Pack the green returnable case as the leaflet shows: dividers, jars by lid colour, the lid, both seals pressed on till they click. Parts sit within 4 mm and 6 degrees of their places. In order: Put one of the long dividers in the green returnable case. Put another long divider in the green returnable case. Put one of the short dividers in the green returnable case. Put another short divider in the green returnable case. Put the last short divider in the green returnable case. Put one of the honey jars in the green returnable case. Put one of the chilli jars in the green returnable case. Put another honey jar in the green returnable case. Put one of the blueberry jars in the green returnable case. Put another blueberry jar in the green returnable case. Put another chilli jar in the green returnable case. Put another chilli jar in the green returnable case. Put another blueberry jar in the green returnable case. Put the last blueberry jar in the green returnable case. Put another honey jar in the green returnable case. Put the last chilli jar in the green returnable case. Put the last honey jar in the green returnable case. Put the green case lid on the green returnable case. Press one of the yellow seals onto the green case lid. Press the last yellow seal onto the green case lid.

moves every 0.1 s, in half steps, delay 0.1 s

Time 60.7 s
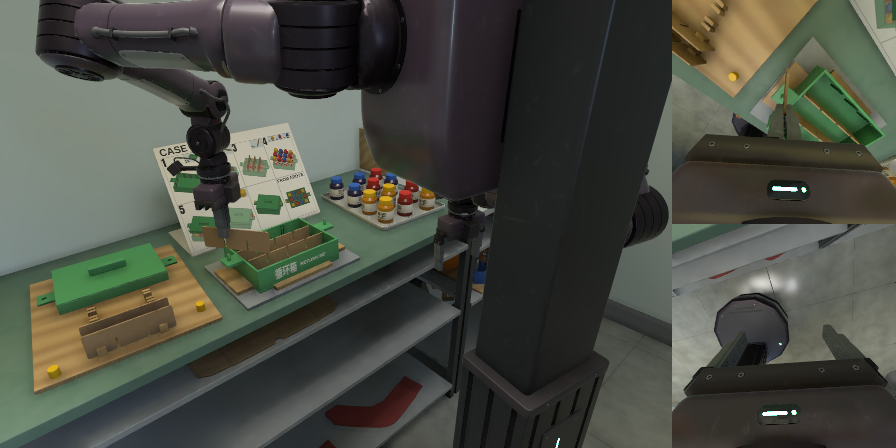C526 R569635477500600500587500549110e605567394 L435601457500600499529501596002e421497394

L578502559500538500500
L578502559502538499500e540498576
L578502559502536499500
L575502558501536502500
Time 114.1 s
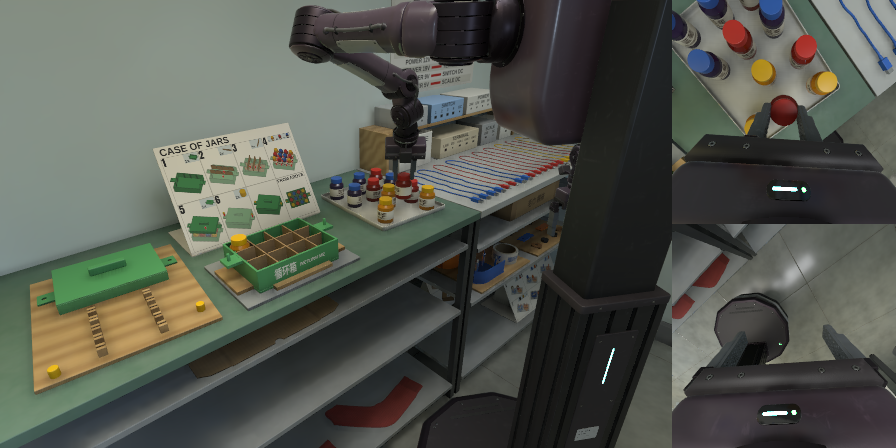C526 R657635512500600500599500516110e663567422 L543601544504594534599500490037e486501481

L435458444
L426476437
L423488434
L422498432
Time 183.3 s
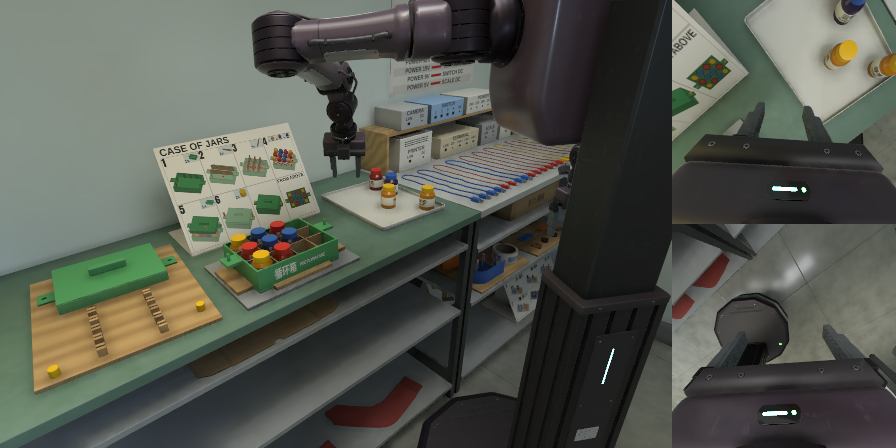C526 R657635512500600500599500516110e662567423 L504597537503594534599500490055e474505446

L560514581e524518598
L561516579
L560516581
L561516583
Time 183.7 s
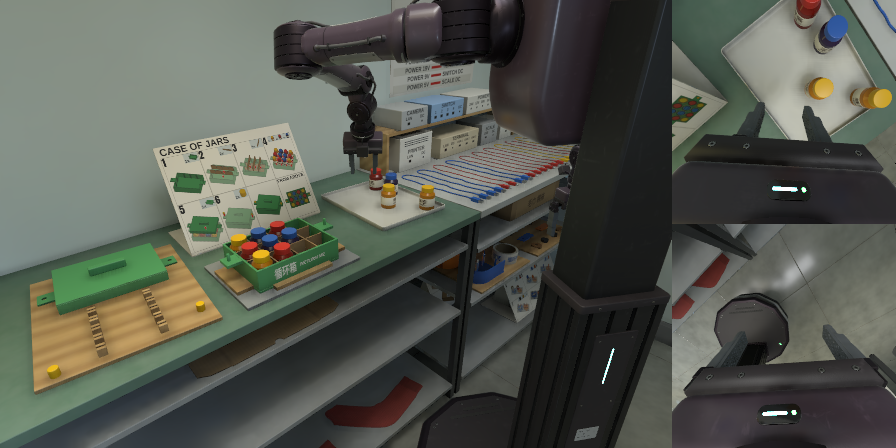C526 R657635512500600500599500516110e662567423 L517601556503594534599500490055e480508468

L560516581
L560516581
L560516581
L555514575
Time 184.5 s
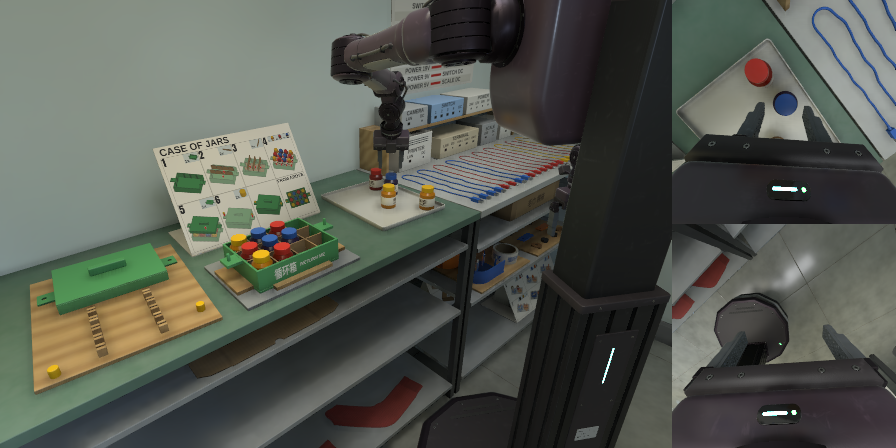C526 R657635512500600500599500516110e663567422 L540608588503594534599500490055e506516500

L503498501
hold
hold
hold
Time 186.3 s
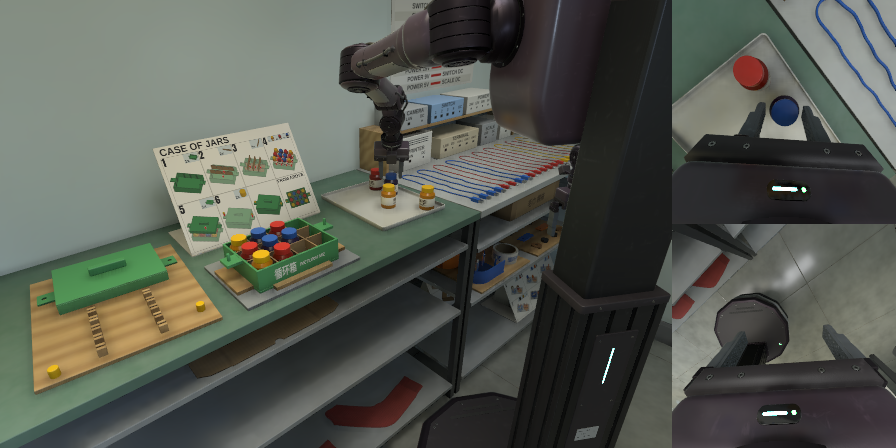C526 R657635512500600500599500516110e662567422 L540617589504594534599500490045e511521502

L499498498500500500462
hold
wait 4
L501480497
L501458497
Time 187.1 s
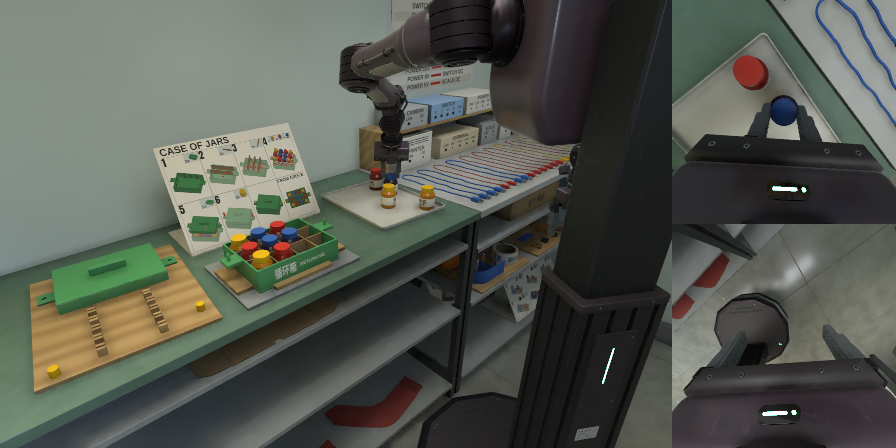C526 R657635512500600500599500516110e662567422 L540617589504594534599500490037e511521502

L497434490
L492422480
L481424463
L470438443e442462458
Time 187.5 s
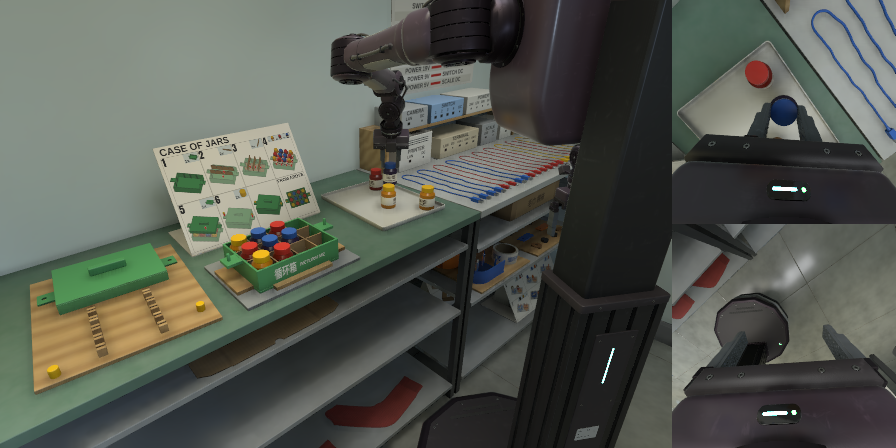C526 R657635512500600500599500516110e662567422 L539605587503594534599500490037e505515499

L461458426
L455474413
L451486410
L450494409
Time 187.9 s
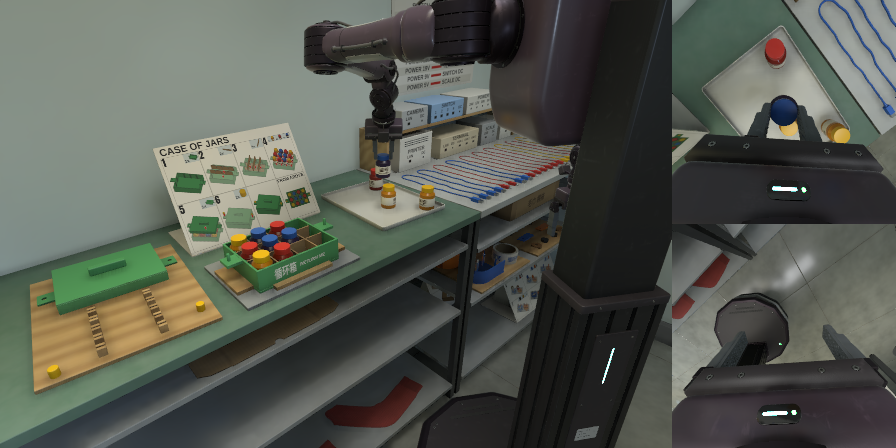C526 R657635512500600500599500516110e662567422 L530595572503594534599500490037e491509487

L451500406
L452500408
L452498408
L452498408
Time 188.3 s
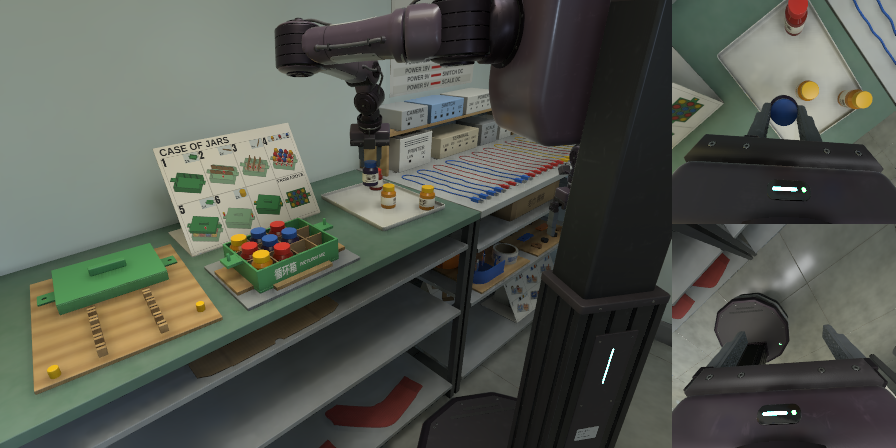C526 R657635512500600500599500516110e662567422 L519595552504594534599500490037e479507467

L452500408
L453498410
L452498408
L452498408
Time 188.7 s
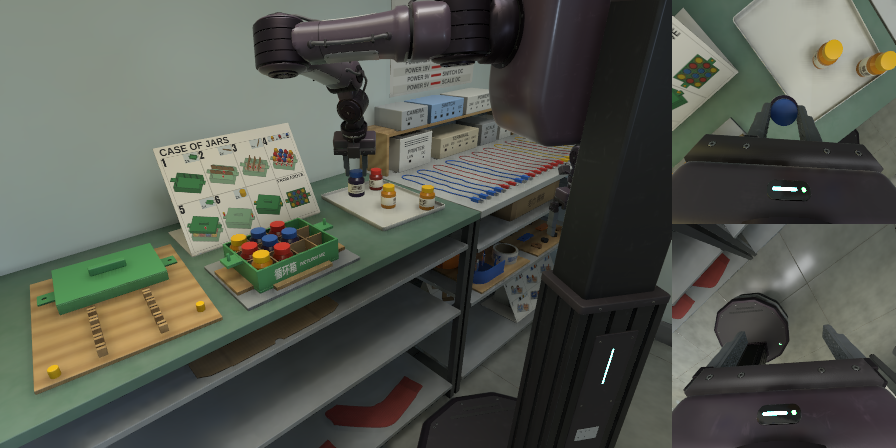C526 R657635512500600500599500516110e662567422 L507595531504594534599500490037e474505444

L452498408
L452498408
L453498410e526482403
L455498409
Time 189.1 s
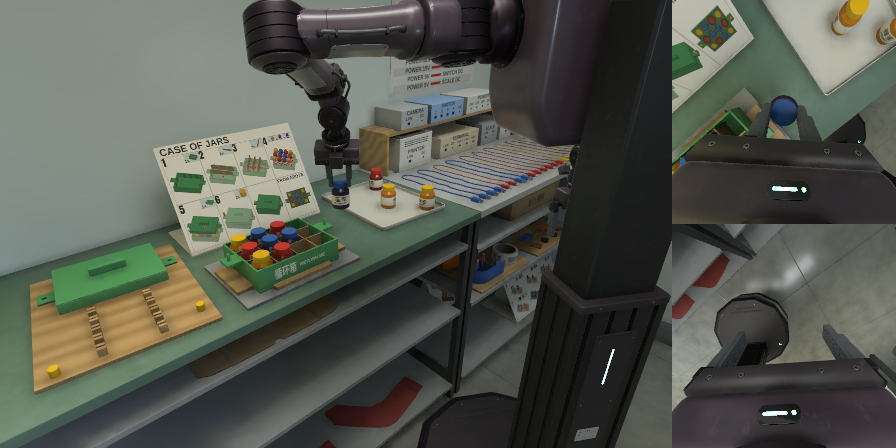C526 R657635512500600500599500516110e662567423 L496595511504594534599500490037e477500420

L453498410
L451500406
L452498408
L454496411e547480439
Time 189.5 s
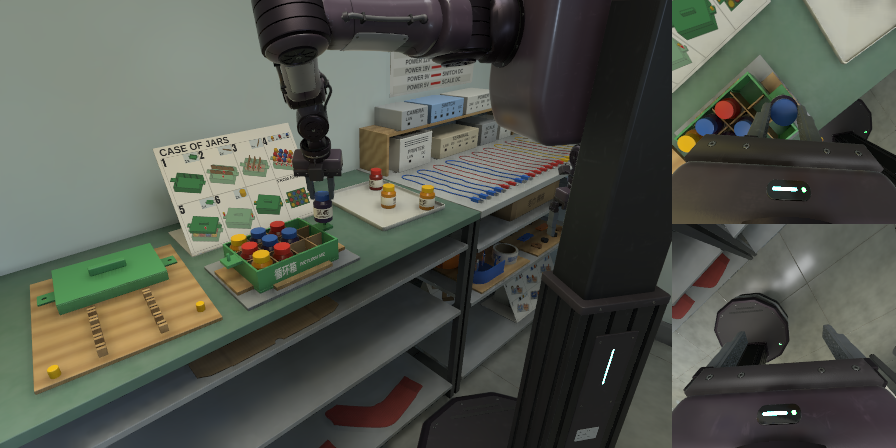C526 R657635512500600500599500516110e662567423 L485595490504594534599500490037e486495401

L459498422
L467498436
L480498457
L490498476
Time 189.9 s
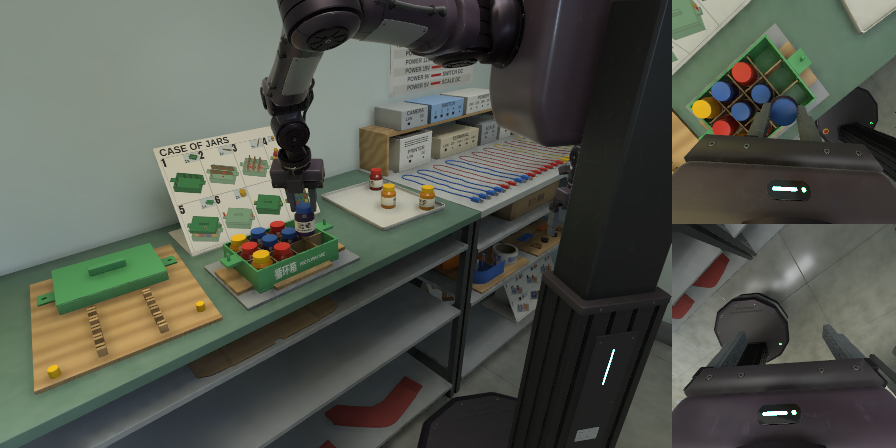C526 R657635512500600500599500516110e662568423 L475595473504594534599499490037e495490390

L497498490
hold
hold
hold
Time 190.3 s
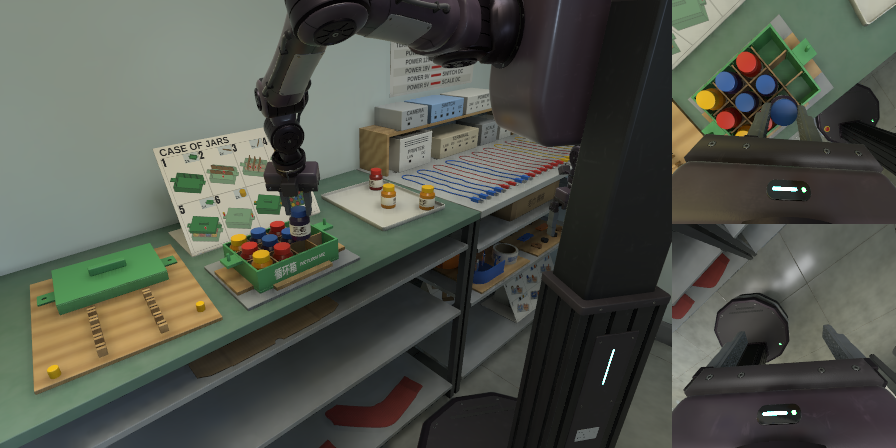C526 R657635512500600500599500516110e662568423 L473595470504594534599500490037e496489389

hold
hold
L504496500
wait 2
L502498499
L502500499
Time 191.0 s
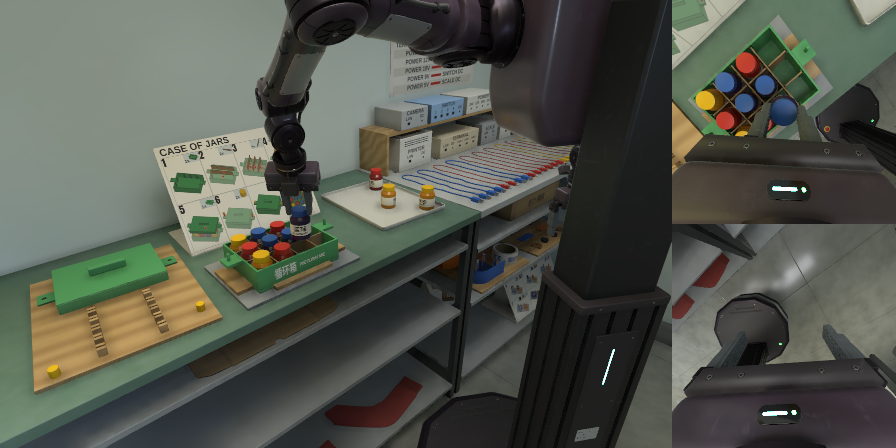C526 R657635512500600500599500516110e662568423 L474595471504594534599500490037e496489389

L502510499
L502522499501500502500
L502528499
L502530499e491514505
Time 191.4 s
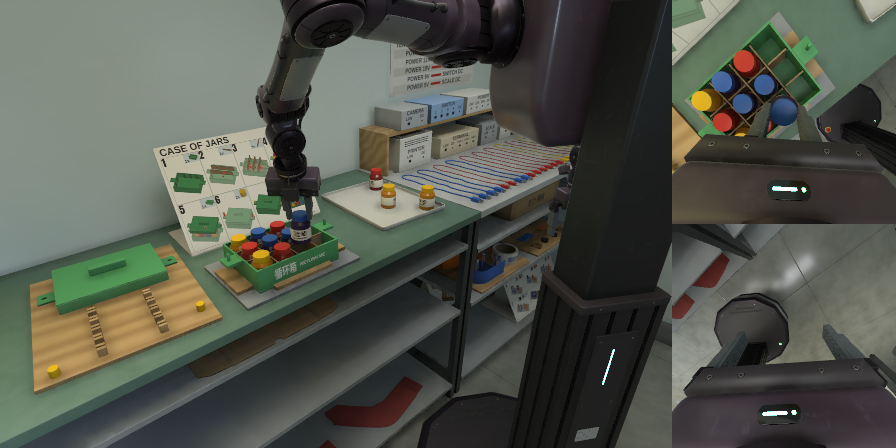C526 R657635512500600500599500516110e662568423 L474599471503594534599500490037e495490390

L504534498
L504538498
L501542497
L502542499
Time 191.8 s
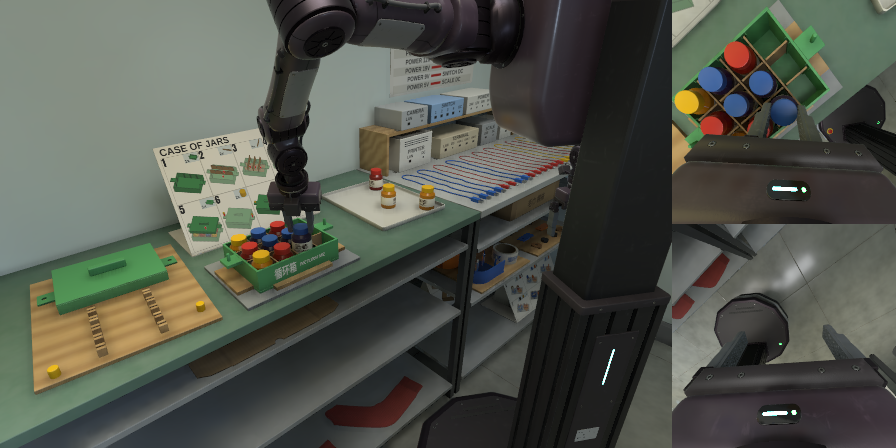C526 R657635512500600500599500516110e662568423 L474608471503594534599500490037e492493393

L502534499
L502520499
L504508498
hold
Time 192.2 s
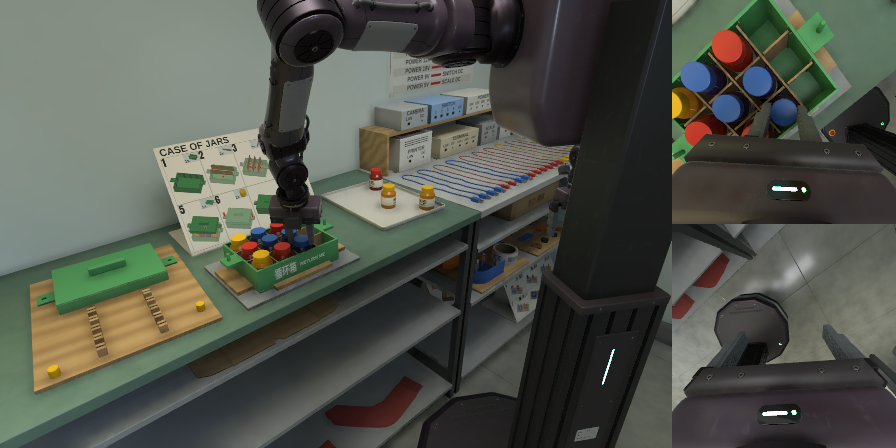C526 R657635512500600500599500516110e662568423 L474615471503594534599500490037e488495397

hold
hold
L502498499500500500500
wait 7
L502498499500500500512
hold
hold
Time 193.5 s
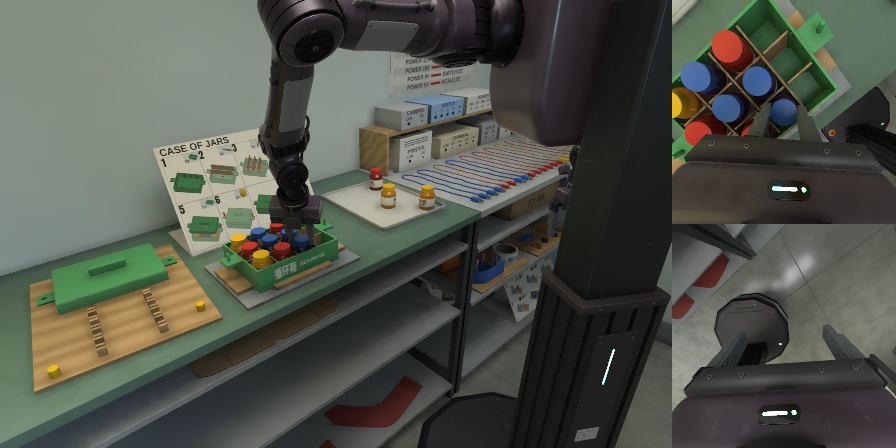C526 R657635512500600500599500516110e662568423 L474615471503594534599500490037e488495397

hold
hold
hold
L502494499
L503480496
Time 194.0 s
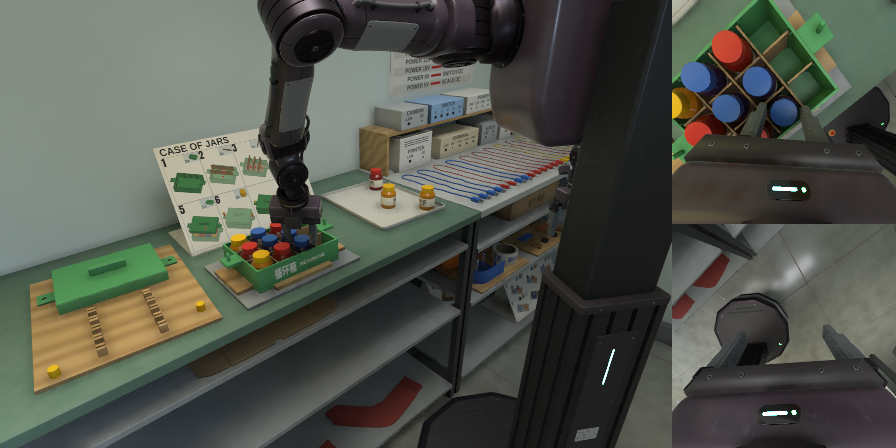C526 R657635512500600500599500516110e662568423 L474614471503594534599500490049e488495397

L505462497
L509442504
L514428510e525484474
L528430524e520494478
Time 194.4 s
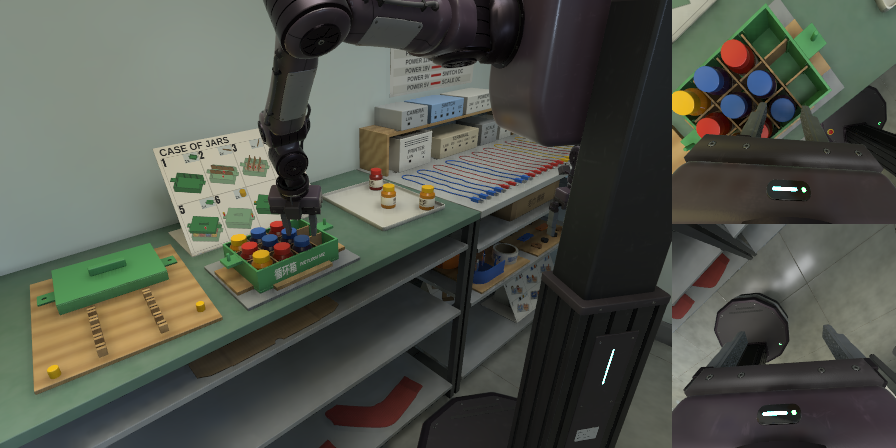C526 R657635512500600500599500516110e662568423 L474607471503594535599500490049e491492394

L541442540e504498495
L555462557e484506517
L567482569e468518537
L572500573
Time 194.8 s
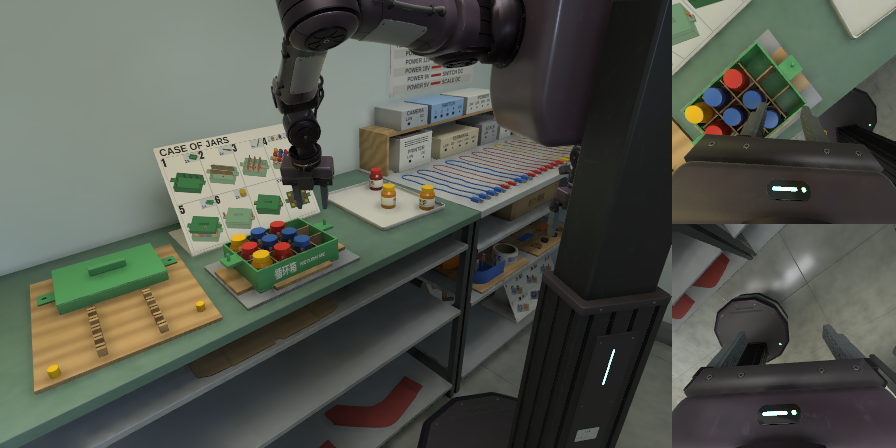C526 R657635512500600500599500516110e662568423 L483594480503594535599501490049e492491392

L570510574
L568514575
L565514577
L559514580
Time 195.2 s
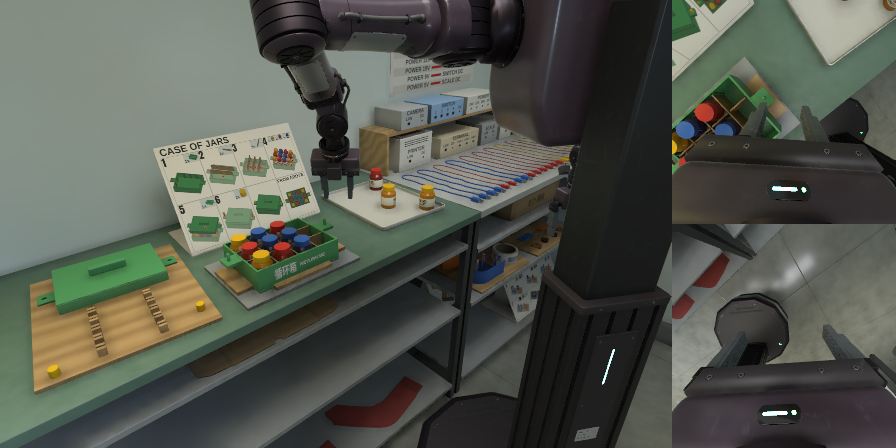C526 R657635512500600500599500516110e662567423 L498596496503594534599500490049e482496407

L557514583502500499506
L555514584
L554514582
L552514583
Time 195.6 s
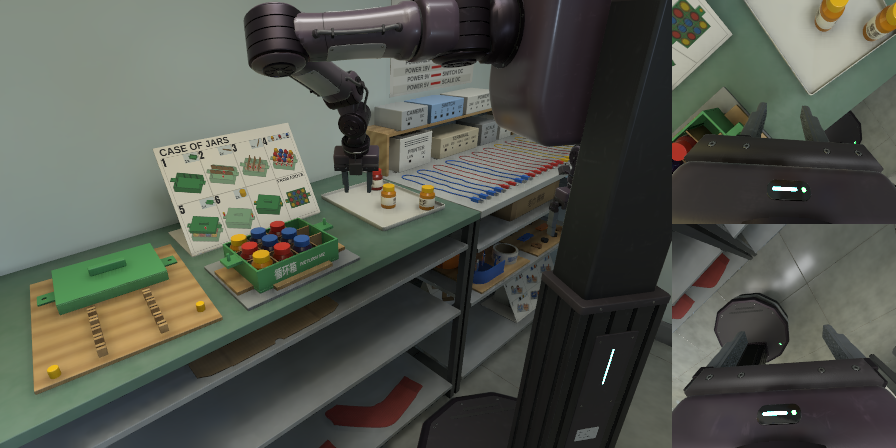C526 R657635512500600500599500516110e662567423 L510600515504594535599500490049e475503431

L551514584
L549514585e520520611
L548514588e524514607
L546512589
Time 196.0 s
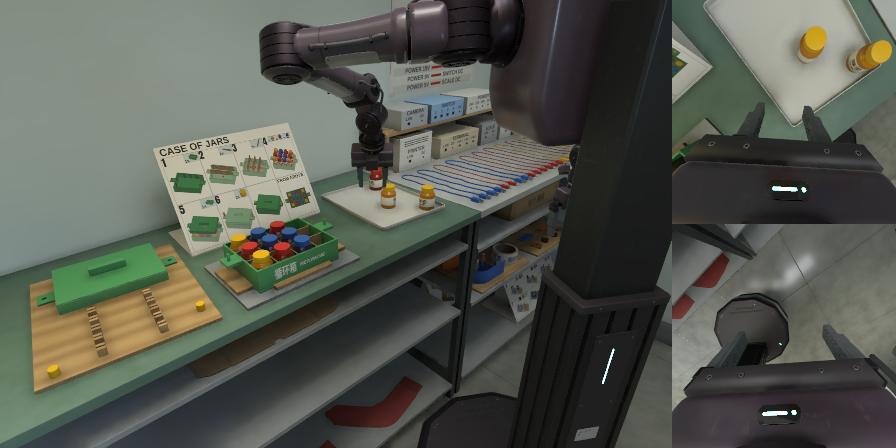C526 R657635512500600500599500516110e662567423 L522603534504594534599500490055e476509456

L544512585
L542512580
L536510569
L525506548
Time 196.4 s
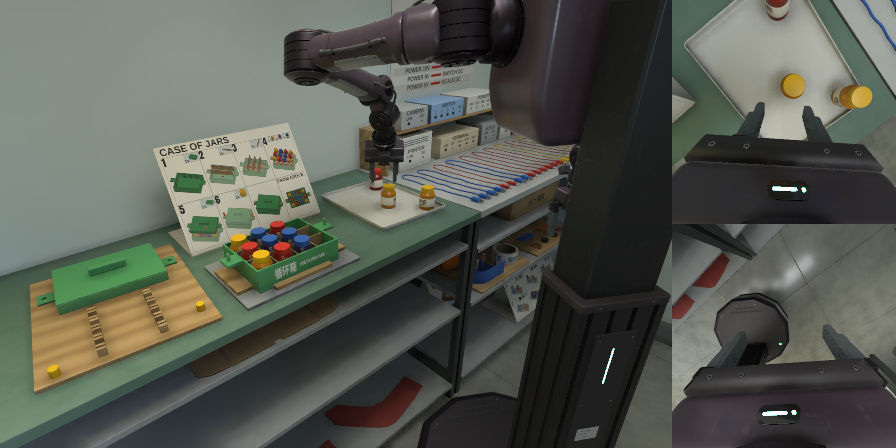C526 R657635512500600500599500516110e662567422 L531607554504594534599500490055e485513477

L516502530
L506500512
hold
hold
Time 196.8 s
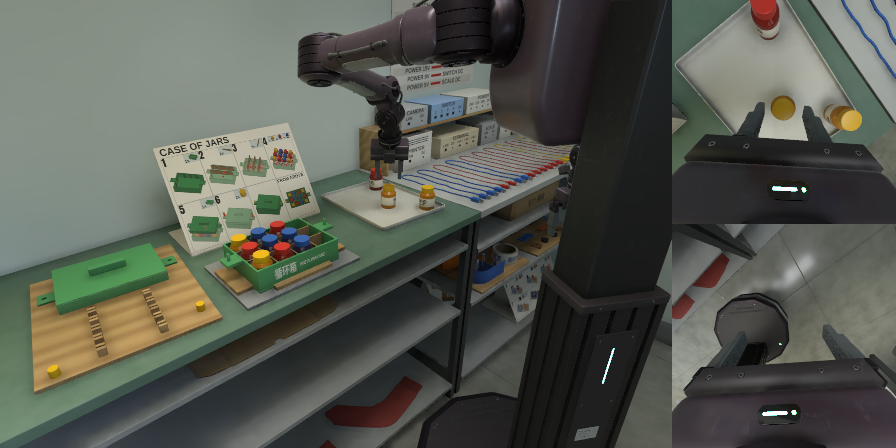C526 R657635512500600500599500516110e662567422 L535608562504594534599500490055e489514484

hold
hold
L502500499
L502512499
L501528497
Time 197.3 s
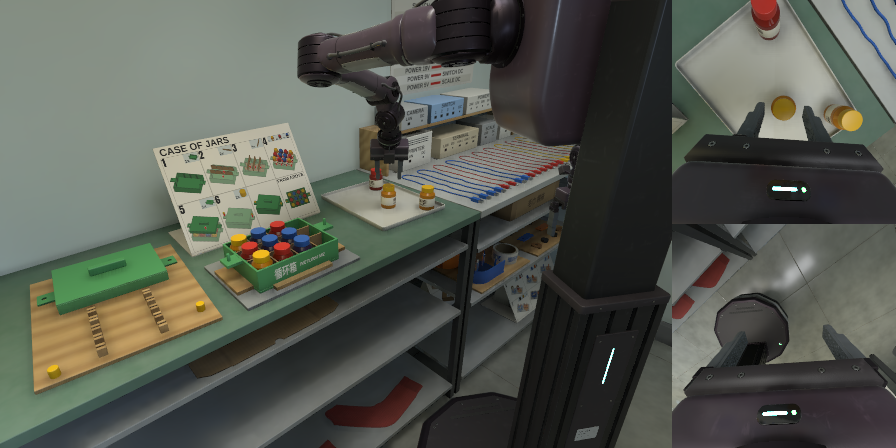C526 R657635512500600500599500516110e662567422 L535608562504594535599500490055e489514484

L501536497498500501500
L501534497498500501460
L504522498500500500460
L501512497500500500460
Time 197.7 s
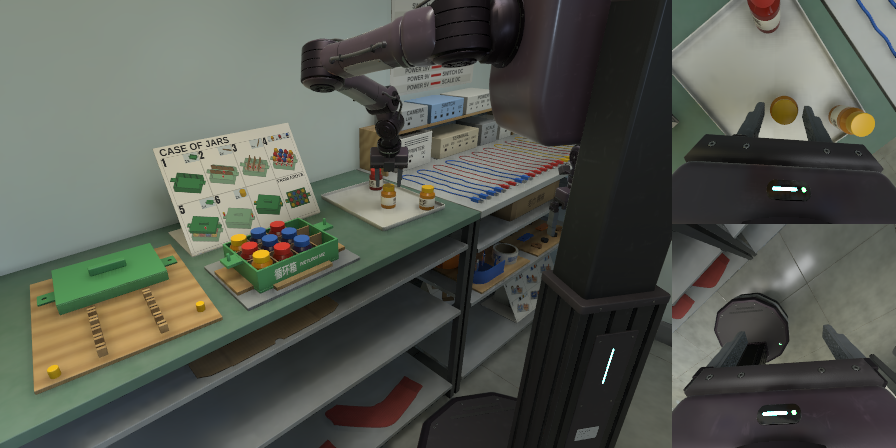C526 R657635512500600500599500516110e662567422 L535616562503594534599500490055e491517485

L501502497500500500460
L501498497500500500463
hold
hold
hold
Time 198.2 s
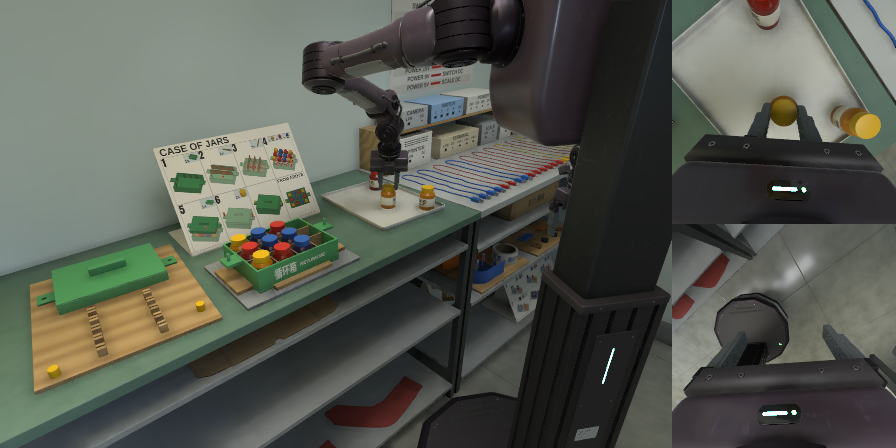C526 R657635512500600500599500516110e662567422 L535617562503594534599500490037e491518485

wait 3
L501498497
hold
hold
L501478497
L496458493
L473454474
L448462448
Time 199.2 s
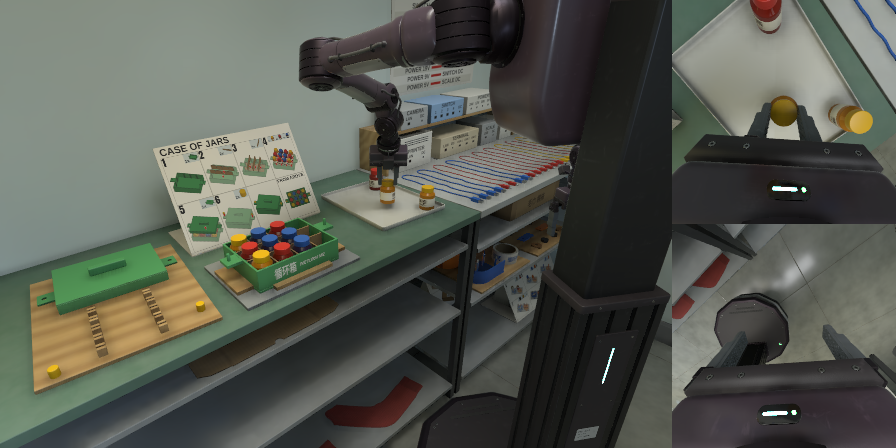C526 R657635512500600500599500516110e662567422 L534612561504594534599500489037e490516484

L433468436e452470426
L425476431e457474418
L425482429e464478413
L426482428
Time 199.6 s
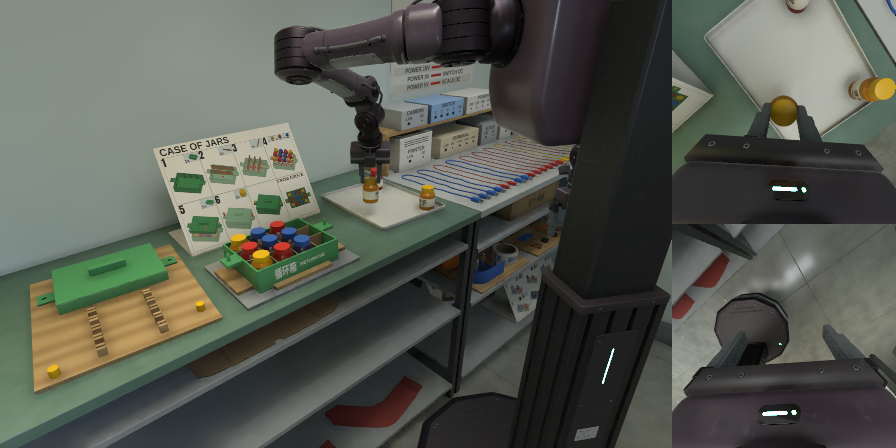C526 R657635512500600500599500516110e662567422 L518606547503594534599500490037e480510468

L427480430
L427480430
L425480431
L425482429
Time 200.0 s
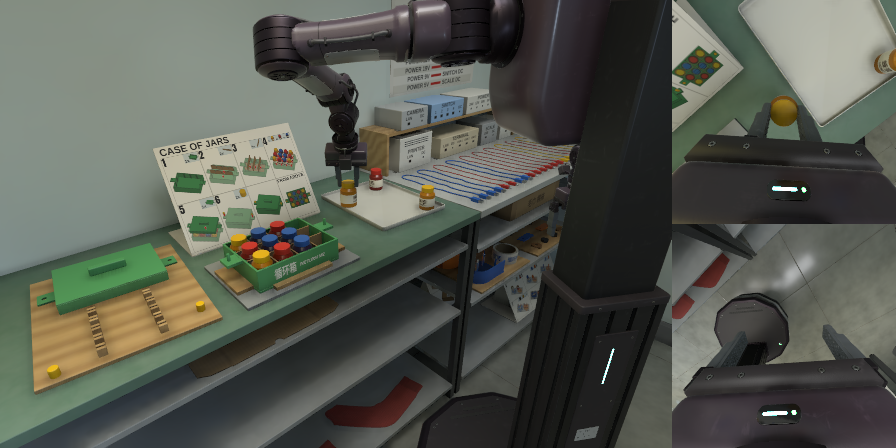C526 R657635512500600500599500516110e662567423 L501602531504594534599500490037e474506446

L426482428
L426480428
L426480428
L428480431e517490428
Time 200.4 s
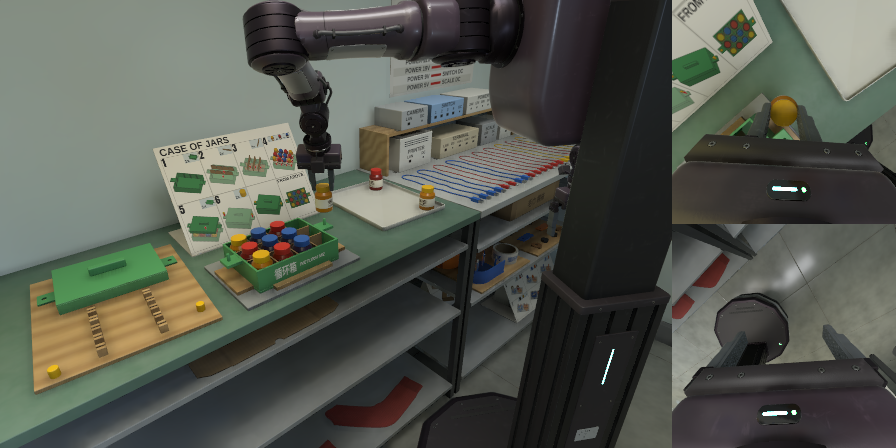C526 R657635512500600500599500516110e662567423 L483598515504594534599500490037e475501426

L433482436
L442484445
L459488460501500502500
L476492476
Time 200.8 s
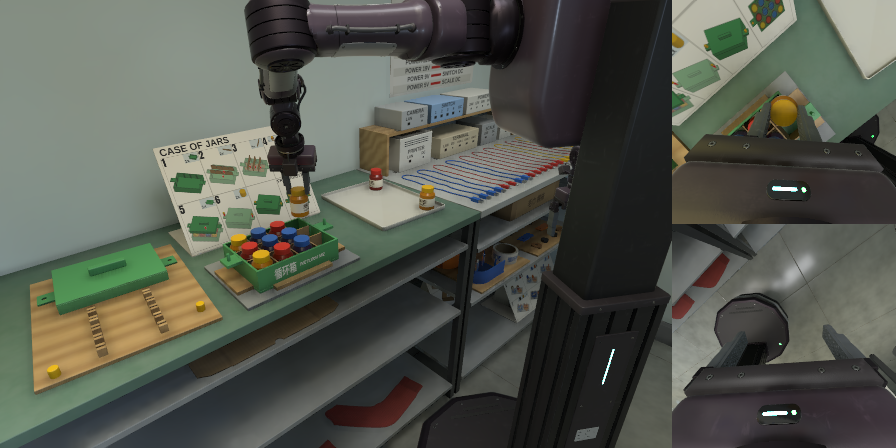C526 R657635512500600500599500516110e662568423 L469595502504594534599500490037e479499413

L492494489
L501496497
hold
hold
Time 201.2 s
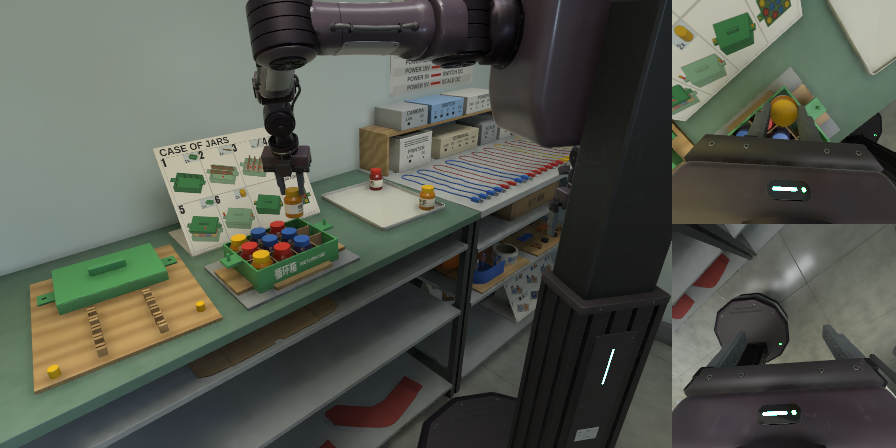C526 R657635512500600500599500516110e662568423 L467594500503594534599500490037e480498410

L502510499
L503524501
L503530501
L502530499
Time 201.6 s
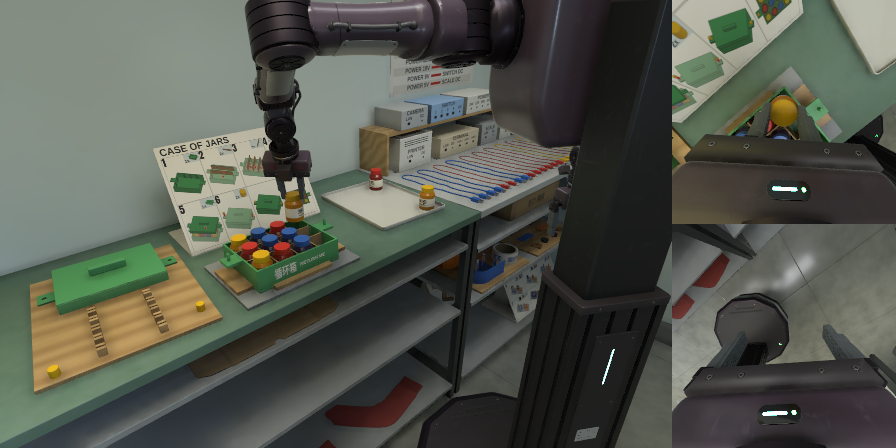C526 R657635512500600500599500516110e662568423 L467598501503594534599500490037e480498412

L501532497
L503538496
L503542496
L504544498
